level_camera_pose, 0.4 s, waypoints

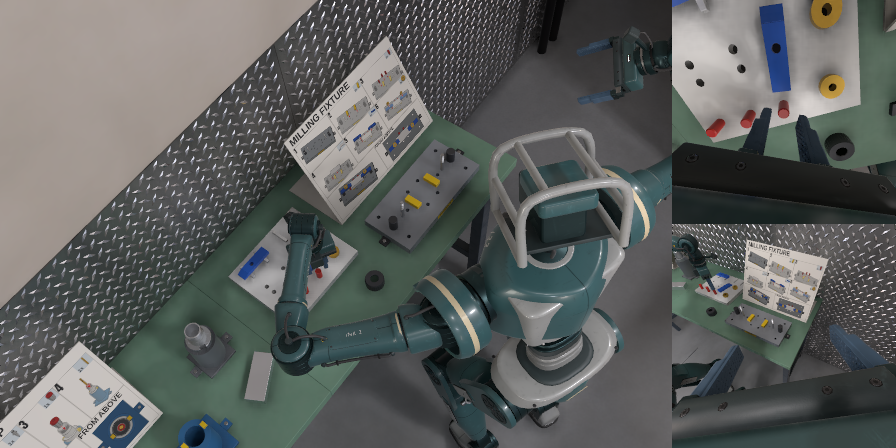R 407 1320 1080, -83 52 19, 10 -21 97, 110. L -236 1644 798, 0 100 0, 93 0 36, 32. Base. Camera 1721, -10 87 48, 99 11 0
R602830520417552519510479597110 L441911449500600500593500536032 B500500500

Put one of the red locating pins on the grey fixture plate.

L441917449500600500593500536032
